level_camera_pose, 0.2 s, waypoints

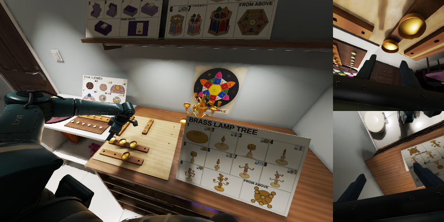R 498 140 32, 0 100 -1, -91 0 42, 110. L -318 473 443, -61 79 -3, 6 1 -100, 55. Base. Head 25 35. Camera 556, 0 57 82, 100 0 0
R625535258500600499409500542110 L420618361439579497506501400055 B500500500 E500500

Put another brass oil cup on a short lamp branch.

R625535258500600500409500542110 L420620361 E499500
